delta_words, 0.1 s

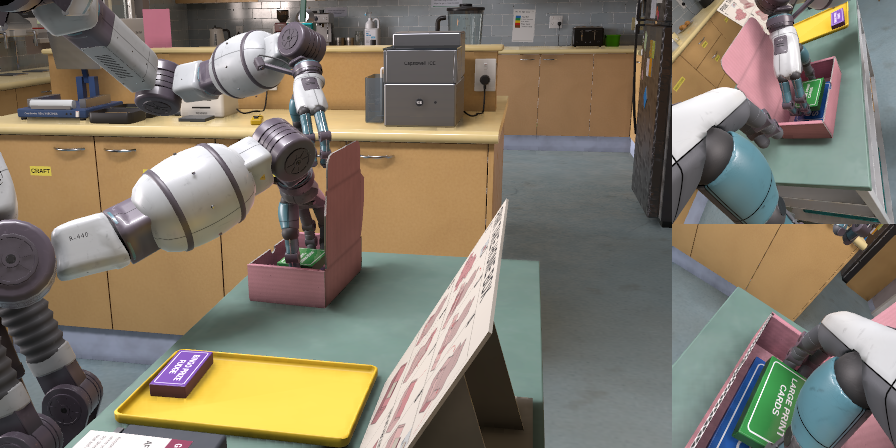R -64 435 1390, 5 100 1, 31 -3 95, 93, tips 21 0 153, 30 114 155, 5 114 155. L -64 293 1669, 0 100 0, -29 0 96, 119, tips 21 13 152, 30 -130 153, 5 -130 155. Base. Camera 1269, 0 26 97, 100 2 0

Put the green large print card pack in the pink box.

R down 11 near 1 tipaway 0 close 15t501513501i500491501m500497500 L right 0t500499501i500500500m500500500 B500500500
